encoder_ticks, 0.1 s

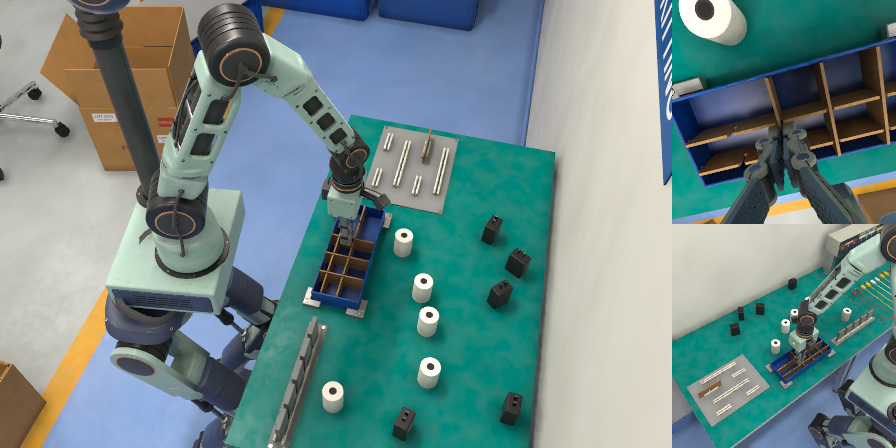R joints -9 18 16 135 -11 27 44, 332 137 848, 0 0 -100, -16 -99 0, 2. Torso joints 317. Base. Camera 405 -733 2000, -7 61 -79, 99 11 0
1942,2257,2235,3589,1920,2356,2549,2,317,0,0,2048

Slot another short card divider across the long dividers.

1942,2259,2234,3589,1919,2355,2550,18,317,0,0,2048
